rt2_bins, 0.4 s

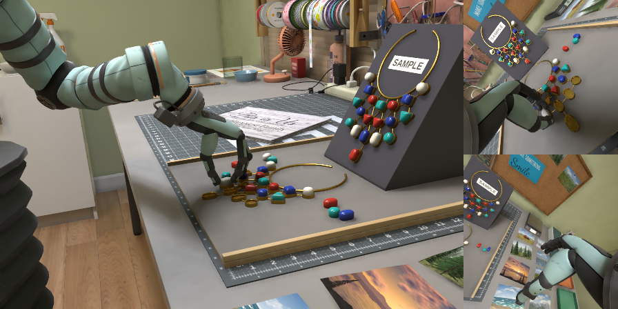R 464 56 325, 0 0 -100, 100 0 0, 81, tips 13 -10 103, 18 89 104, 3 90 105. L 392 297 29, 0 0 -100, -92 -40 -1, 18, tips 13 -22 104, 18 -49 105, 3 -57 105. Camera 485 -395 286, -11 95 -30, 99 10 -7

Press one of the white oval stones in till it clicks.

0 128 128 128 128 128 128 0 128 128 128 128 128 128 128 128 128 125 128 131 128 128 133 194 128 128 128 128 126 129 128 129 128
